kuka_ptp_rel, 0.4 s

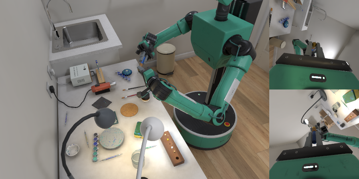R joints 60 19 -48 113 39 -49 -36, 626 87 1088, 60 79 -12, -44 21 -87, 13. L joints 49 26 -14 90 -70 74 56, 663 147 1081, 13 -99 -3, 19 -1 98, 16. Torso joints 515. Base. Camera 937 931 1697, -21 -71 -67, -93 35 -8

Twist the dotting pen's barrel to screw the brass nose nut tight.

R: PTP_REL {A1 -9.31, A2 -10.88, A3 12.74, A4 0.12, A5 -1.06, A6 -10.04, A7 33.20}
R: GRIP(0.0)
L: GRIP(0.0)
